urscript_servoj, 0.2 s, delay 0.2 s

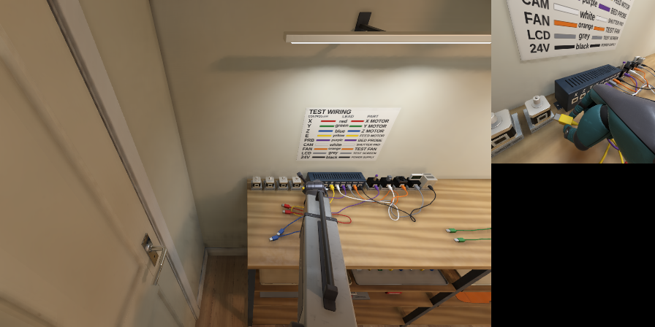R joints 32 76 103 -12 -30 61, 670 -373 905, 49 14 -86, 27 -96 0, 0, tips 15 34 121, 16 62 122, 7 32 72, -8 29 65, -17 31 58. Torso joints 714. Base. Camera 35 145 1704, 74 -23 -64, -30 -95 0
servoj([0.5549, 1.3214, 0.103, -0.2137, -0.5256, 1.0601])
rq_move(255)
set_thumb([0.015, 0.034, 0.121])
set_index([0.016, 0.062, 0.122])
set_middle([0.007, 0.032, 0.072])
set_ring([-0.008, 0.029, 0.065])
set_little([-0.017, 0.031, 0.058])
set_torso([0.714])
set_base([0.000, 0.000, 0.0000])

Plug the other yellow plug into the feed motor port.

servoj([0.5542, 1.3257, 0.102, -0.2121, -0.5298, 1.0592])
set_thumb([0.016, 0.038, 0.119])
set_index([0.016, 0.059, 0.121])
set_ring([-0.008, 0.029, 0.064])
set_little([-0.016, 0.031, 0.059])
